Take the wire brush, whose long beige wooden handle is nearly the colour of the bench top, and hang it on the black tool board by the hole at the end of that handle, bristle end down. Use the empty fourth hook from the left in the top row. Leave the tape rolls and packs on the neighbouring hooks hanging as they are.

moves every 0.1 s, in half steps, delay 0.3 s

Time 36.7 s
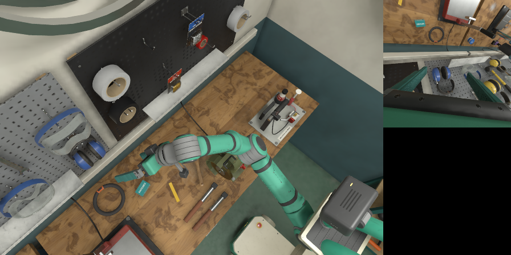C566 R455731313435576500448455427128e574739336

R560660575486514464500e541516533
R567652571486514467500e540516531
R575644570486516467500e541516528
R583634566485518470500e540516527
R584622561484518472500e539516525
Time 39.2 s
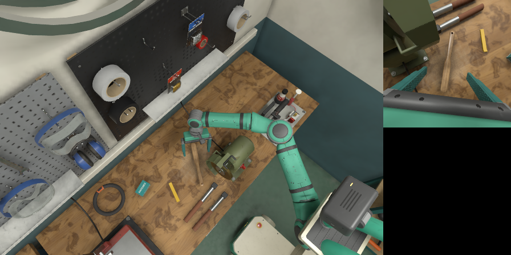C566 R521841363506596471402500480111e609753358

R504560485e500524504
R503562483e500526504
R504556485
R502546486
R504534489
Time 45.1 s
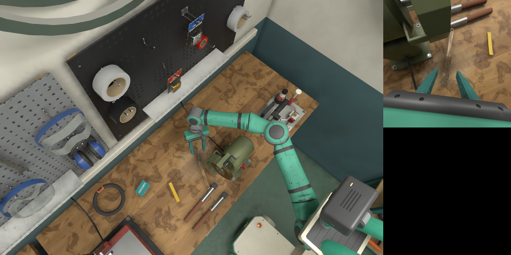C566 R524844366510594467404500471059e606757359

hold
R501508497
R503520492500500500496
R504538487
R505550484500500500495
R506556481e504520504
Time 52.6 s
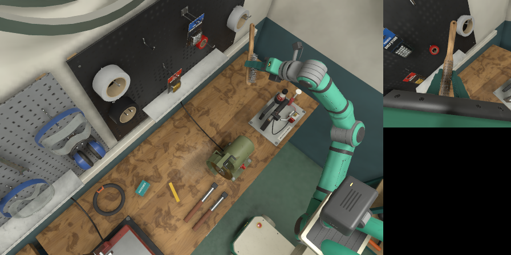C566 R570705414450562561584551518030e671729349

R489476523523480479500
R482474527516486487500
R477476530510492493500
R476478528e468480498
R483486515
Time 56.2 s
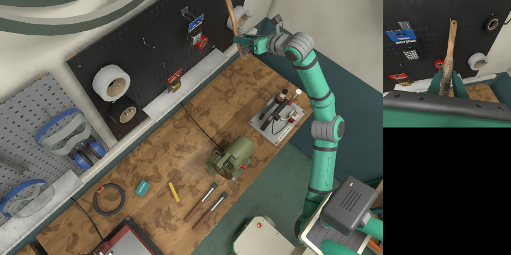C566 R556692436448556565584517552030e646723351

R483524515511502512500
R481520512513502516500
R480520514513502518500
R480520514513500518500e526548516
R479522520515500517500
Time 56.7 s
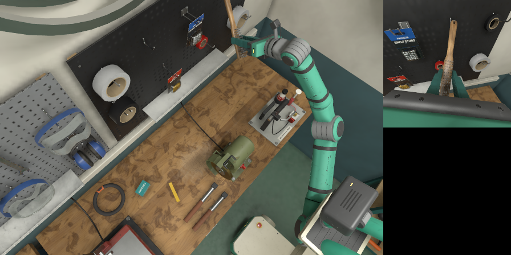C566 R553696437446548569583520552030e651732355

R472532530518500518500
R473526527519500520500
R480518523517498516500
R495520530520492508500
R508520538527488500500
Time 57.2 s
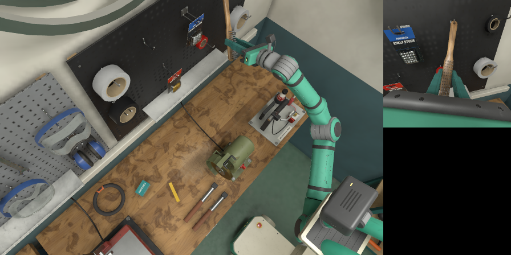C566 R548702442440527575580526555030e657748360

R514520546531486495500
R513518547531488495500
R509516554534490496500
R501516555536490500500e509532500
R489514548531494509500e501526502
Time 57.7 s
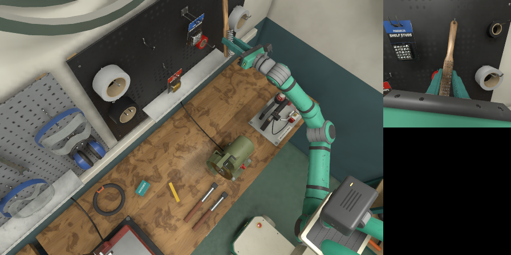C566 R548708452432507573573514567030e662764362

R478510536524498517500e485530505
R468508530519500520500e466536508
R469506527515500517500e458538510
R476504523513502512500e462530508
R482504518509502509500e469522505
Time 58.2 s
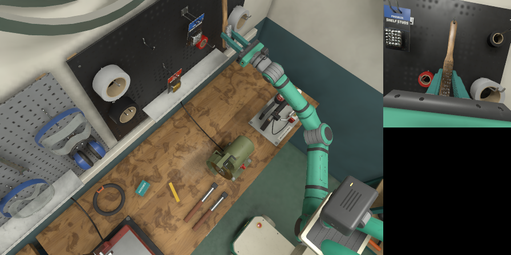C566 R545711464429483568569500572030e660772363

R488502511505500506500
R492502506503500505500
hold
hold
hold
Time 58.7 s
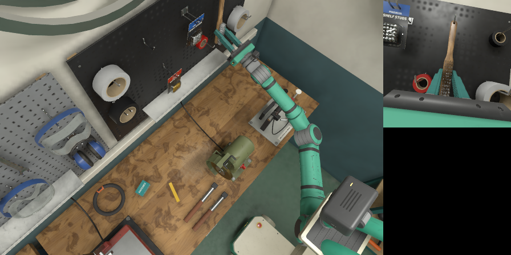C566 R540712469431470566569500572030e652778364

R493500508504500503500
R488500513508500507517
R489500510
hold
hold
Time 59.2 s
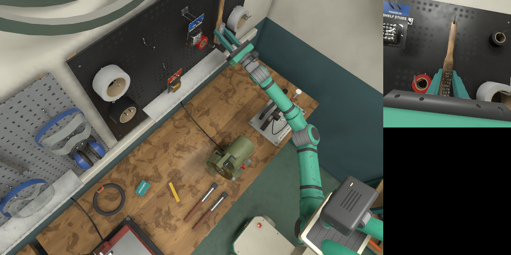C566 R539712470432467565569499572030e649780364

R499500498500500500514
R504500494
R511498490
R521496483
R527496473497500499500e539506494
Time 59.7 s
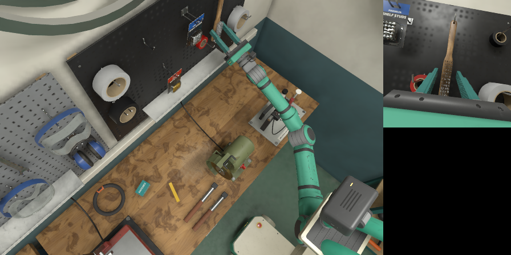C566 R538712471433465565569500572060e648781364

R537494463496500497500e558498491
R545490455495500494500e570486487
R551486450490500489500e585462482
R555482445486498485500e597434476
R557480444482498482500e600410467
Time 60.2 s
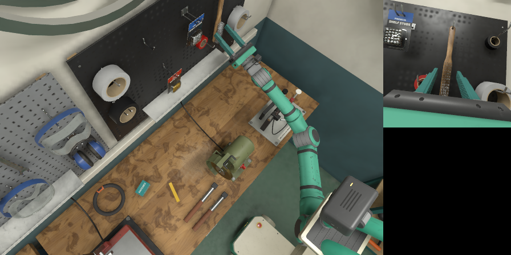C566 R545711464432467566570500572060e660782362

R553480444482500482500e594396459
R545482452485500483500e575404458
R536488464486498485500e554422464
R522492478490498489500e532448475
R511494486e517468485
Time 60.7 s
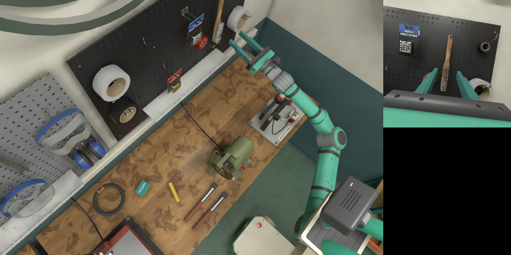C566 R560706450429485569570500571060e683762354

R504500494498500496500e508486494
R502498499499500498500e501494497
Re500498500
hold
hold
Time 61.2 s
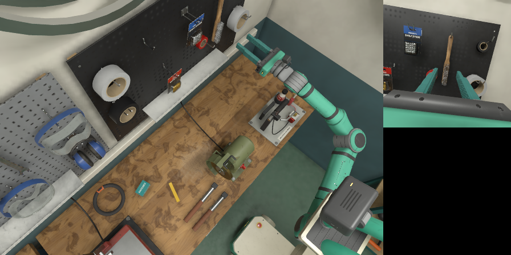C566 R564705445428494569570499572060e688754350

hold
hold
hold
hold
hold
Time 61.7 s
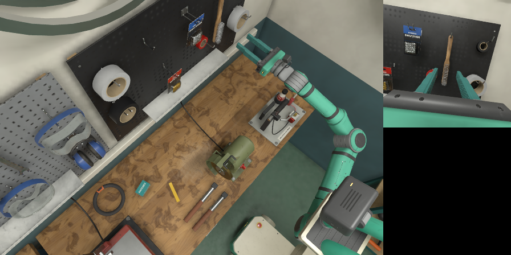C566 R564705445428494569569500572060e688754350

hold
hold
hold
hold
hold
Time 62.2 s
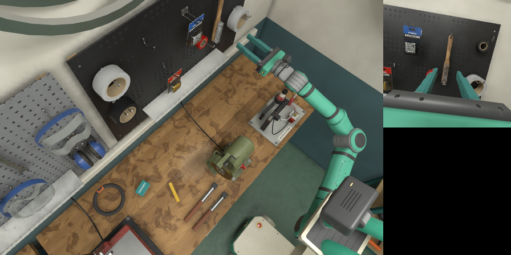C566 R564705445428494569569500572060e688754350

hold
hold
hold
hold
hold
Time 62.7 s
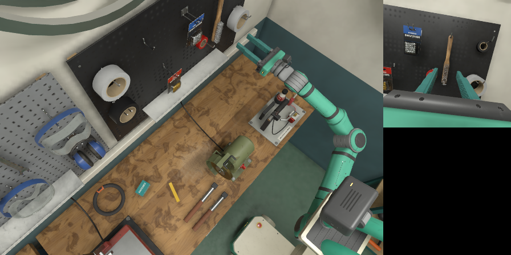C566 R564705445428494569569500572060e688754350

hold
hold
hold
hold
hold
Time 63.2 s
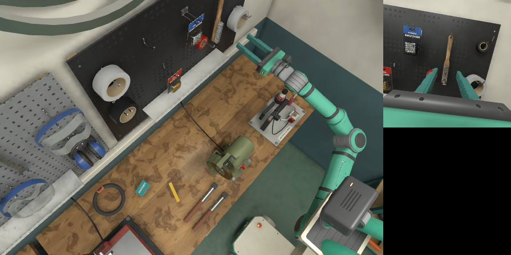C566 R564705445428494569569500572060e688754350

done
